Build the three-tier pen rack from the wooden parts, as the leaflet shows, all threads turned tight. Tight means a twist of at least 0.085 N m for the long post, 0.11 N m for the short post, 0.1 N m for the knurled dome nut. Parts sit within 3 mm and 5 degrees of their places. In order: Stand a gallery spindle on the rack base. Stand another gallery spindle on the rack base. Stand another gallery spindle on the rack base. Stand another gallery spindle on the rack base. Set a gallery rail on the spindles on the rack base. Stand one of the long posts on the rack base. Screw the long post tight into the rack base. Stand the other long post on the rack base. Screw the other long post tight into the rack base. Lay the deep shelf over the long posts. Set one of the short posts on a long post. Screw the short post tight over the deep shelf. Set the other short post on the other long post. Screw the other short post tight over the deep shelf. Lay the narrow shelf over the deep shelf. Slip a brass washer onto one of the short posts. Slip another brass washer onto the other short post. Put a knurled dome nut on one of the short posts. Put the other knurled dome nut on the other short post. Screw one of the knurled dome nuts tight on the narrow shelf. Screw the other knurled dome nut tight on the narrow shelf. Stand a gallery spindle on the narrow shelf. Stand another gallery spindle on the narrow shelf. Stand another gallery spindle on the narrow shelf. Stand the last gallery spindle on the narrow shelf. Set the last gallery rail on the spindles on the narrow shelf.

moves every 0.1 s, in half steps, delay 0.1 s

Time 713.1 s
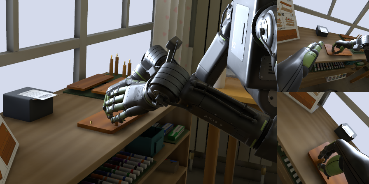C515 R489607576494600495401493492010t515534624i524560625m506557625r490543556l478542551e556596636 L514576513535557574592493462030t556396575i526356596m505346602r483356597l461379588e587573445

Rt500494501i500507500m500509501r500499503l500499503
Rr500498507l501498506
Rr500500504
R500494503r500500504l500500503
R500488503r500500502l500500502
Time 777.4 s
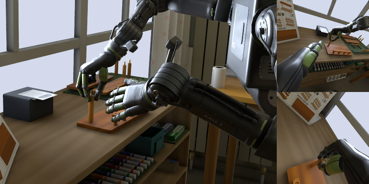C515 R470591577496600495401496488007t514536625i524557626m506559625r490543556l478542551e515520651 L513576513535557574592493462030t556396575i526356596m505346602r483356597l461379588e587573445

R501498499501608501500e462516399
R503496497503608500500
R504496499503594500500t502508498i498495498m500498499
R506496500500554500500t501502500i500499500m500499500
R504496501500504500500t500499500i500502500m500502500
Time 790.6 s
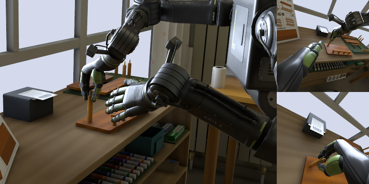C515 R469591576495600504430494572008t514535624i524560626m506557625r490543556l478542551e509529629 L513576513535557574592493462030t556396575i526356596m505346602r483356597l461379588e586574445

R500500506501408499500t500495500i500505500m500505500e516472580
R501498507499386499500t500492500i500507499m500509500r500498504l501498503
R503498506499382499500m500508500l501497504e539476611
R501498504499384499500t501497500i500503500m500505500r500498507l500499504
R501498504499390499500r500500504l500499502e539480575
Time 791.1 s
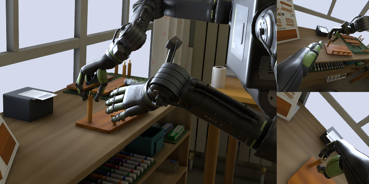C515 R470591577494600500400494492024t514527624i524567625m506566625r490541559l479540554e516523653 L514576513535557574592493462030t556396575i526356596m505346602r483356597l461379588e587574445

R500498506497410500500i500499500r500500503l500500502
R499496504497434500500r500500502e516468521
R497498503499448499500r500500502l500500502
R499496501500452500500r500500502
R500496503499454501500r500500502l501500502
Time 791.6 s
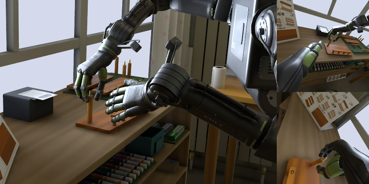C515 R469591577496600497429495430024t515527624i524566625m506567625r490541564l478540557e520516660 L513576513535557574592493462030t556396575i526356596m505346602r483356597l461379588e587574445

R499498504497454500500
R499498504499452499500e502548510
R501498501500452500500l500500501e502574513
R504498501500450500500e501578504
R501496501499450501500l500499501e497568492
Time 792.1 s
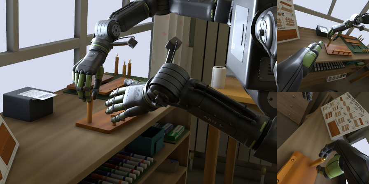C515 R469591578498600495469494405024t515527624i524566625m506567625r490541566l478540559e521528661 L513576513535557574592493462030t556396575i526356596m505346602r483356597l461379588e587574445

R500500500500434500500e488580466
R499498501500414500500e474574435
R500500503499400499500
R500500500499390499500
R500496497500404500500
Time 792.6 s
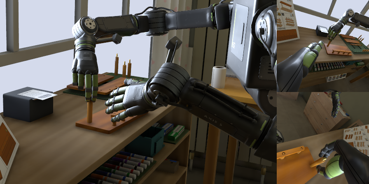C515 R468591578502600494536493407024t515527624i524566625m506567625r490541566l478539560e513541643 L513576513535557574592493462030t556396575i526356596m505346602r483356597l461379588e587574445

R501494499500446500500
hold
R501496504
hold
R500498500501500501500
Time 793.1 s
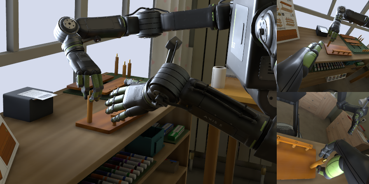C515 R468591578505600495565493425024t515527624i524566625m506567625r490541566l478539560e511540634 L514576513535557574592493462030t556396575i526356596m505346602r483356597l461379588e587574445

hold
R500498500501500501500t500504500i500496500m500496500
R500496500
Rt500504500i500496500m500496500
Rt500504500i500496500m500496500
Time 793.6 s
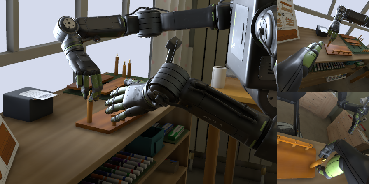C515 R468591577504600496565494425018t515531624i524563625m506564625r490541566l478539560e510540633 L513576513535557574592493462030t556396575i526356596m505346602r483356597l461379588e587574445

Rt500504500i500496500m500496500
Rt500504500i499496500m500496500
Rt500504500i499500500m500501500
Rt500504500
Rt500502499i500498499m500498499
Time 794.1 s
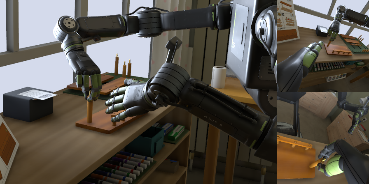C515 R468591577504600496565494425010t515536624i524561625m506561625r490541566l478539560e510540633 L513576513535557574592493462030t556396575i526356596m505346602r483356597l461379588e587574445

Rt500505498i499494499m500495499r500500499l501501498
Rt501509497i499492498m500492498r500500497
Rt501509497l501501497
R503500503500516500500t501510497r500500497
R503500506501558501500r500500497l500500498e523506579
R504500507501592501500l500500498
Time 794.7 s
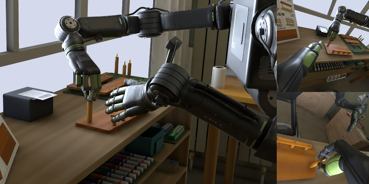C515 R468591577503600496551495414008t516536624i524559625m506559625r490541562l479540556e512540640 L513576513535557574592493462030t556396575i526356596m505346602r483356597l461379588e587574445

R507500507499606501500r500500497l500500498e546498616
R506500506499606501500e543470599
R506500503499588501500r500501497l500501498e530440569
R506500503499568501500e514430537
R504502504500558500500
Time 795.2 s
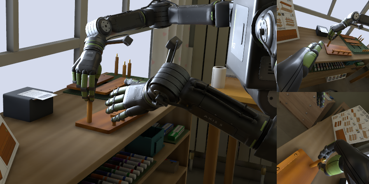C515 R469591577498600495470495405007t515537624i524559625m506559625r490541558l478541553e521531661 L513576513535557574592493462030t556396575i526356596m505346602r483356597l461379588e587574445

R504502504500554500500r500501498l500501498e506448508
R504502504500554500500
R506502503500554500500e499464496
R506502503501554501500
R506502503501554501500
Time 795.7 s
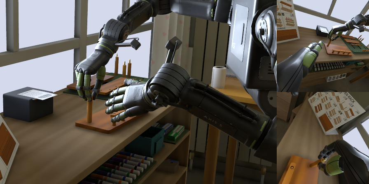C515 R469591577496600496429494430007t515537624i524559625m506560625r490542556l478542551e521521662 L513576513535557574592493462030t556396575i526356596m505346602r483356597l461379588e587574445

R504502501501558501500
R504502501501574501500
R504500501501594501500e467522445
R503500500501608501500
R501500499501616501500e455520397
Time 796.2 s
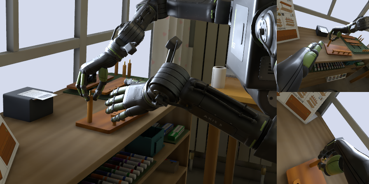C515 R470591577494600499400494497007t515537624i524559625m506560625r490542556l478542551e515527652 L513576513535557574592493462030t556396575i526356596m505346602r483356597l461379588e587574445

R501500499501620501500
R500500497503622500500t502508497m500494497r500501499e468524379
R503498497503590500500t501504499i499497499m500497499r500501500
R506498500503542500500t500501500i500501500m500501500r500499500
R503498503501480499500t500498500i500503500m500503500r500499500
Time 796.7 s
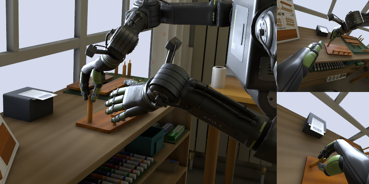C515 R470591576495600504431494572009t515536624i524559625m506560626r490543556l478542551e509531629 L513576513535557574592493462030t556396575i526356596m505346602r483356597l461379588e586574445

R500500506501424499500t500496500i500505500m500504500
R501500507500392500500t500492500i500507500m500507500r500499502l500499502e524472599
R501498507500382500500t500491500m500505500r500499506l500499503
R501498504500382500500t500495500i500503500m500503500l501498506e541478601
R500496503499390499500
